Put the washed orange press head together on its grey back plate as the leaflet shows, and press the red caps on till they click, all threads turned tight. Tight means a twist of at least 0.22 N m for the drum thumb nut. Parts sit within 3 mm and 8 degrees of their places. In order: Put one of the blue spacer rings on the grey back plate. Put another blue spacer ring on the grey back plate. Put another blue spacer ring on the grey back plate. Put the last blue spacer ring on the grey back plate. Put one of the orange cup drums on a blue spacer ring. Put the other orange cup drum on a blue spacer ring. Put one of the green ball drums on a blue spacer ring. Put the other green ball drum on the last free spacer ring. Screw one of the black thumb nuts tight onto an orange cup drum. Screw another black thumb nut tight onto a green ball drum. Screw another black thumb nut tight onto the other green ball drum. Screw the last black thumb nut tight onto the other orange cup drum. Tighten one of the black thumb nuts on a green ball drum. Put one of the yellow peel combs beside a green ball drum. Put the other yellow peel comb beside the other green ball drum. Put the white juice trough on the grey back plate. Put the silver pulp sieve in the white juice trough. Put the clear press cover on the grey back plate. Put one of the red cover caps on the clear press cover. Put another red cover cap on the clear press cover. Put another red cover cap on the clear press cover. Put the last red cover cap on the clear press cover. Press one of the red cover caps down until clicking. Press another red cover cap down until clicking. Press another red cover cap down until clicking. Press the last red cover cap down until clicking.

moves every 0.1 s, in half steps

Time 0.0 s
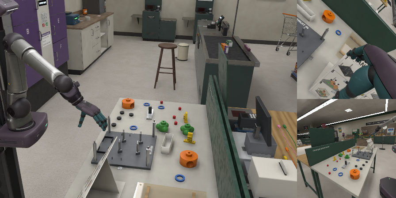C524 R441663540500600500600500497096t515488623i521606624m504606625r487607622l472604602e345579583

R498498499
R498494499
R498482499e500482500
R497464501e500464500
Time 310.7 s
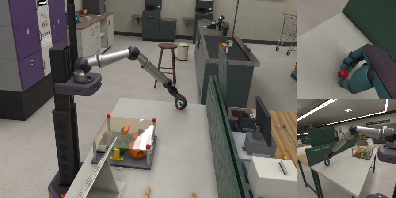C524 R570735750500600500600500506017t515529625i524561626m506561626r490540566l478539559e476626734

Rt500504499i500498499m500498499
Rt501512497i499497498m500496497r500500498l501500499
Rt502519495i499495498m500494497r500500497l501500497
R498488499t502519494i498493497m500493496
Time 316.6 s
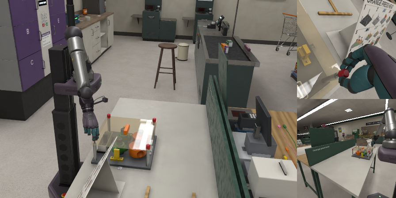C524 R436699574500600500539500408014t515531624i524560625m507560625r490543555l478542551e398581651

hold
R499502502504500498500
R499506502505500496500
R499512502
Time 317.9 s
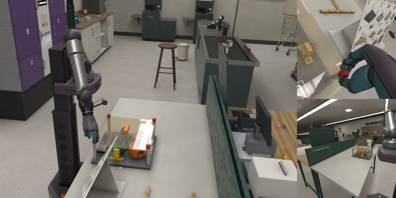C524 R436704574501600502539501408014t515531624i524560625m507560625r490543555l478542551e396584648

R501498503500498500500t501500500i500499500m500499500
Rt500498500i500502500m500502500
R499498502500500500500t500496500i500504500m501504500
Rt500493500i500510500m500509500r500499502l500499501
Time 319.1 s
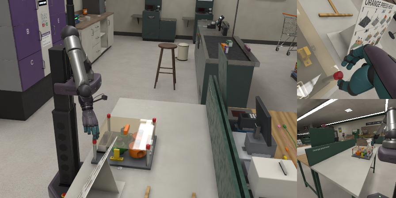C524 R436696574501600502540502408030t515524624i524570626m507570626r490541565l479539559e393581651

hold
hold
hold
Rt515506500i500510501m500505501r500500501
Rt539524493i502535497m500526504r499500517l500499504
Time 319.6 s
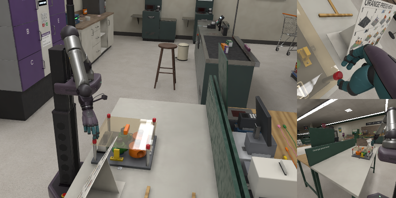C524 R436696574501600502540502408030t516524624i524570626m507570626r490540566l479539559e392580651

Rt550544478i503560482m499558495r496526548l496507529
Rt536558462i502558473m498570479r491578546l487540544
Rt503559456m498551477r493597516l478575525
Ri500516486m498527481r496574488l484576495
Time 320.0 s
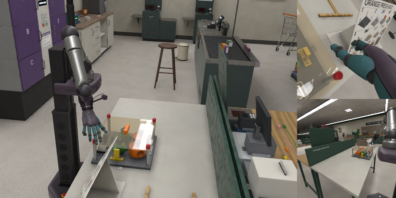C524 R436696574501600502540502408040t571585588i527637603m505643612r482609619l464575605e392580651

Rt489515489i499505496m499506495r500532483l493537490
Rt497499502i496491509m499492506r500510491l499508494
Rt497485510i490461526m499453521r501481511l500493506
Rt488472512i491429528m500410502r504429513l508461512
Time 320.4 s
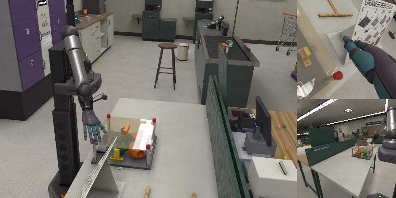C524 R436696574501600502540502408020t558597581i522629611m504635617r482637605l458613593e392580651

Rt476461507i496421514m502411468r507404480l517430491
Rt468458494i499447502m503444453r507426454l517435466
Rt477471492r504470453l519468457
Rt487483496i500493498
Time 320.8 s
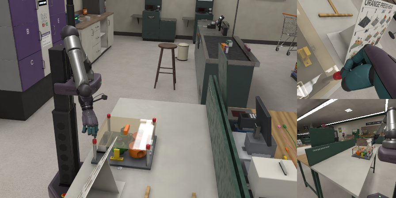C524 R436696574501600502540502408000t528551583i516555626m506545581r490540574l478539569e392580651

Rt494495498i500497499m500499493r500500492l500500492
Rt497497498l500500497
R498490503497500501500i500497499
R495486504496500502500i501496499
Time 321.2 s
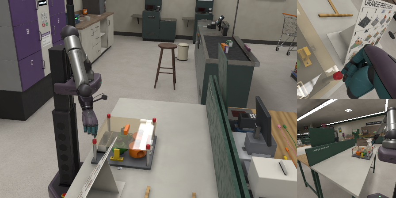C524 R436696574501600502540501408000t521545580i517551625m506544574r490540566l478539560e392580651

R495498504
R498520503i500499500
R500532504499500502500
R499530502
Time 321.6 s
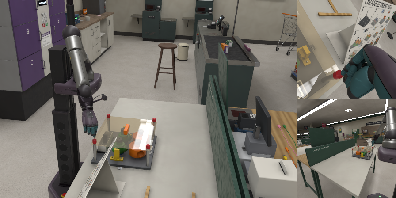C524 R435698574500600501539501408000t521544580i517548625m506544574r490540566l478539560e395580651

R499524502
R499522502
R498524503
R497528505
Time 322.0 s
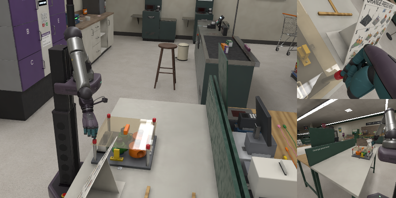C524 R436700574500600499540499408000t521544580i518546624m506544574r490540566l478539560e397582650

R496530507
R497532510i499504501
R497534510
R496532511503500502500i499504502
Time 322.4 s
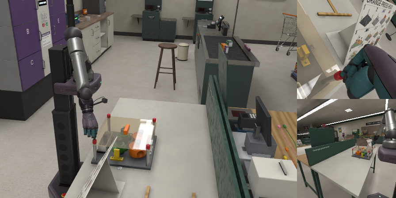C524 R436700573501600498539498408000t521543580i518544623m506544574r490540566l478539560e398582650

R497532510t500501500i499505502
hold
Ri499508503
Ri498509503
R495524513i498510503
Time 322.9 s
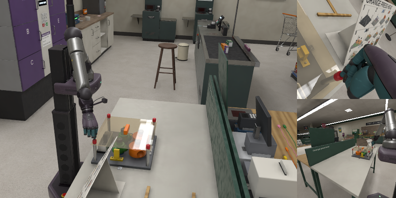C524 R436700573501600498539498408000t521544580i518543623m506544574r490540566l478539560e398582650

R496508511i498510503
R506492510i498510503
R523478504i498509503
R552470498502498501500i499509502
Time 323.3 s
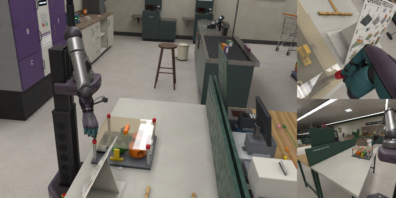C524 R437699574500600500539500408000t521544580i517551626m506544574r490540566l478539560e397581651

R585468493500494500500i500501500
R609476491500492500500i501496499
R626486489500490500500i500497499
R631490488500490500500i500497499
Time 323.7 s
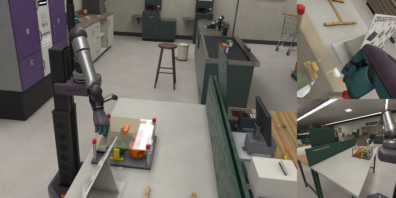C524 R453695572500600500543501410000t521544580i517551625m506544574r490540566l478539560e406582651

R634492487498490499500i500497499
R634494487498490499500
R634494487498490499500e562546480
R633496489500490500500i500498500
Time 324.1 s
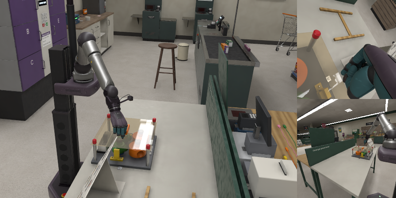C524 R476694569500600500548500413000t521544580i517548625m506544574r490540566l478539560e417589648

R631498488500490500500
R626500489500490500500i500499500
R617504489498492499500
R595510492498494499500
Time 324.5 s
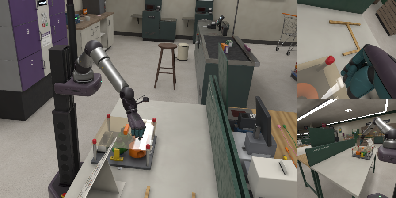C524 R498694567499600501553501415000t521544580i517547624m506544574r490540566l478539560e428599644

R565520496i500501500
R538528499
R516528500
R504524500i500499500
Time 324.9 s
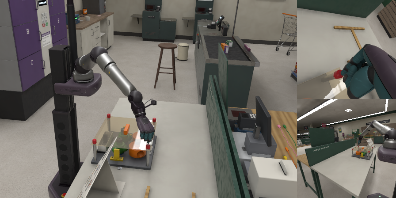C524 R507699566500600500555501416000t521544580i517548624m506544574r490540566l478539560e434607643

R499522502i500498500
R496522502
R495526504i500502501
R494530506
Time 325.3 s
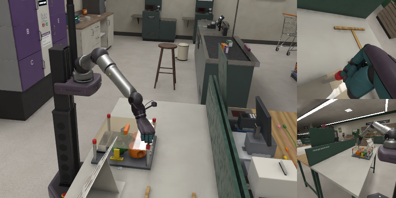C524 R508700565501600499555499416000t521544580i518544623m506544574r490540566l478539560e435608643

R494532506i499505502
hold
R493532508
Ri499508503
Ri498509503
hold
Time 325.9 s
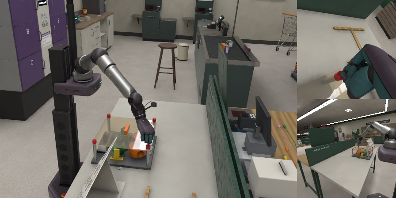C524 R508700565502600499554498416000t521544580i518543623m506544574r490540566l478539560e435609643

Ri498510503
R493530508i498511503
R493516508
R495500509i498510503
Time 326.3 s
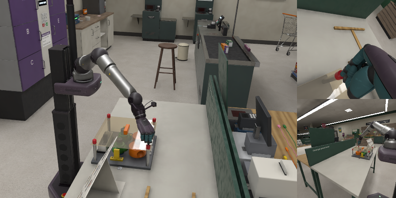C524 R508700565501600499554499416000t521544580i518545623m506544574r490540566l478539560e435608643

R497484521502498504500i498511503
R501472542502494501500i498511503
R507468576500484500500i498510503
R508470603500474500500i500499500
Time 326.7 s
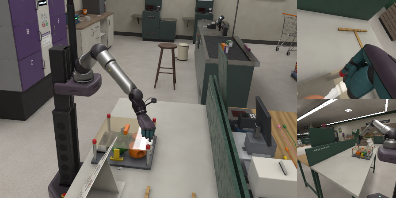C524 R509697573500600500559500419000t521544580i516555627m506544574r490540566l478539560e434603646

R511480626500466500500i501495499e471436530
R512486636500460500500i501493498
R513490639500458500500
R512492640500458500500
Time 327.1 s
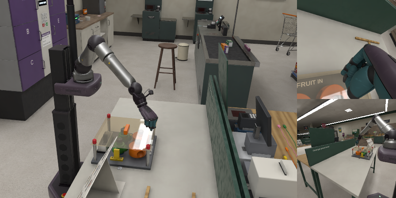C524 R511694595500600500576500435000t521544580i517548625m506544574r490540566l478539560e429592651

R513494641500458500500
R513496641500458500500
R514498640502458501500
R513500639502458501500
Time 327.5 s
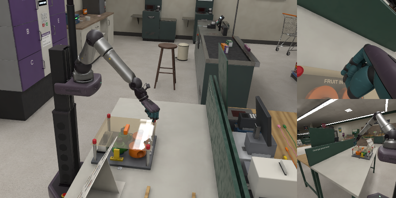C524 R514694619500600499589500455000t521544580i517548625m506544574r490540566l478539560e426585655

R513502630503464499500
R510506616501470498500
R508516587501480498500
R504526558
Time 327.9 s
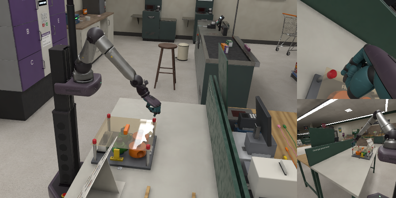C524 R516696638500600500596500471000t521544580i517548625m506544574r490540566l478539560e427583659

R502530529
R500528512
R498524503
R497522501
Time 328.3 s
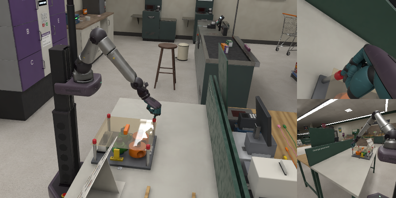C524 R517699640501600500596499471000t521544580i517547624m506544574r490540566l478539560e430584660

R495524501
R495530501501500503500
R493532500
R490534501
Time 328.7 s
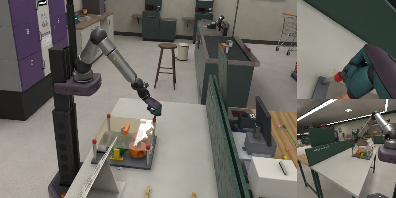C524 R518700640502600500596498471000t521544580i518543623m506544574r490540566l478539560e432584660

Ri499505502
Ri499507503
Ri499508503
hold
hold
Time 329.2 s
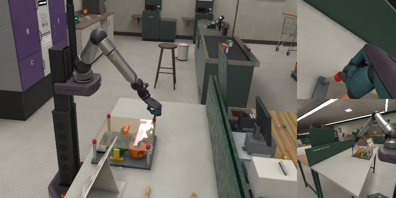C524 R518700640502600500596498471000t521544580i518543623m506544574r490540566l478539560e432585660

R488532500i498509503
R488532498i498510503
R486532497
R485532494i498511503
Ri498510503
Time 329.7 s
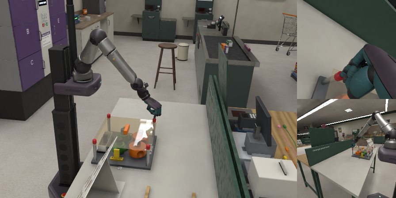C524 R518700640502600500596498471000t521544580i518544623m506544574r490540566l478539560e431585659

Ri498510503
Ri498511503
hold
Ri498512504
Ri498513504
R489524496
R489508496i497515504
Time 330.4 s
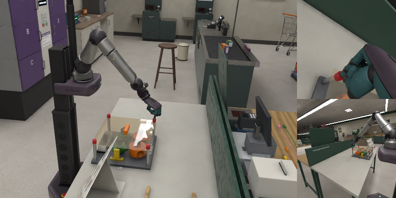C524 R518700639502600500596498471000t521544580i518544623m506544574r490540566l478539560e431585659

R480492495i497516504
R469476498i497516504
R444466500499504502500
R415466511500506500500i500499500
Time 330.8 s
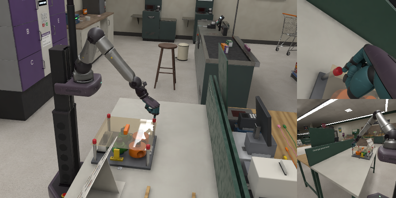C524 R513697639500600500596500471000t521544580i515560627m506544574r490540566l478539560e426582660

R385474515500508500500i501493498
R370486518500510500500i501492498
R364492516500510500500i501494498
R363494518500510500500
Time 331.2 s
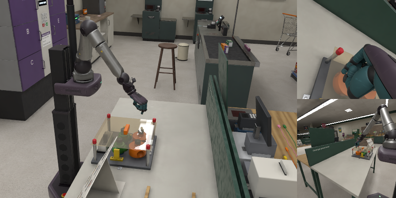C524 R493694642500600500594500466000t521544580i517552625m506544574r490540566l478539560e415572666

R363494518500510500500i500497499
R362494520499510502500i500498500e426464541
R362494520499510502500e422468540
R362496520502510501500e417472540
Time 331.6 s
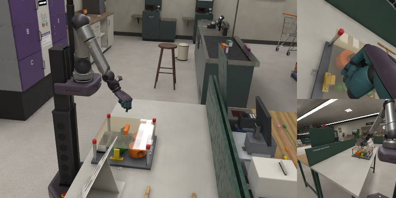C524 R470693645500600499592500460000t521544580i517549625m506544574r490540566l478539560e402566673

R368500517502510501500e416480535
R378506515502508501500i500499500e426488529
R402518513500506500500e452496512
R437532510
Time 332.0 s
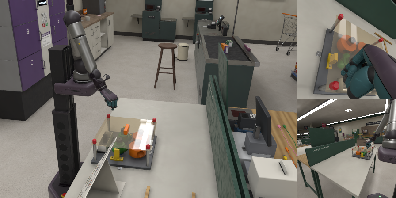C524 R449693648500600500590500456000t521544580i517547624m506544574r490540566l478539560e389563678

R465538505
R487536502
R496528500
R499524502
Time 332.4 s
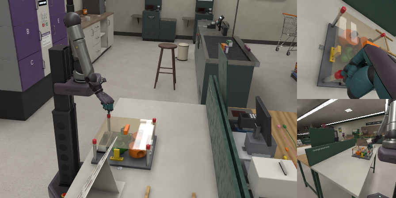C524 R444699649500600500589500455000t521544580i517547624m506544574r490540566l478539560e392565673

R500522500
R495526501
R494528499i500503501
R492530502i499506502
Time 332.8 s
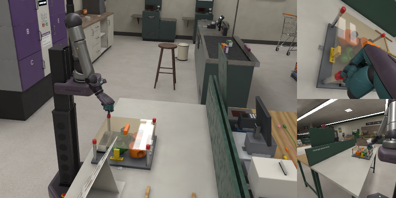C524 R445700648502600499589498455000t521544580i518543623m506544574r490540566l478539560e393566671

R492532502
Ri498508503
Ri498509503
Ri498510503
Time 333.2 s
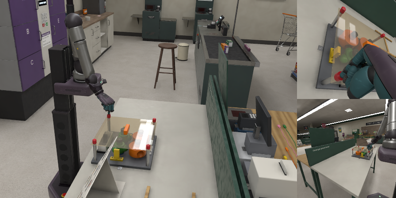C524 R446700648502600499589498455000t521543581i518541622m506544574r490540566l478539560e394566671

Ri498509503
R487530506i498511504
R486528508
R486514508i498512505
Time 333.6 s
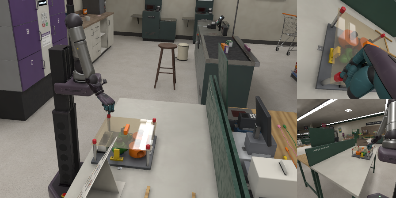C524 R446700648502600499589498455000t521544580i519541621m506544574r490540566l478539560e394566671

R486498508502500504500i498513505
R490478506i498513504
R494460503i498512503
R500442500i499506501e452474560
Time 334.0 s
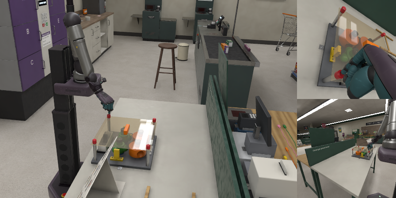C524 R445698649500600500589500455000t521544580i517551626m506544574r490540566l478539560e390565676

R497436501i500499500e450476568
R498440499i500497499e461478568
R498446496e486480573
R499458497i500498499
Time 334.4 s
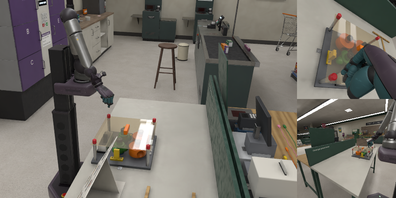C524 R444687649500600500589500455000t521544580i517549625m506544574r490540566l478539560e383561688

Ri500499500
hold
hold
R498500499
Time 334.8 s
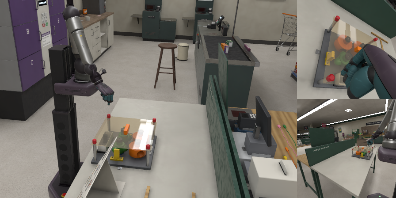C524 R445684649500600500589500455000t521544580i517548625m506544574r490540566l478539560e385559693

hold
hold
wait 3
R499502497
hold
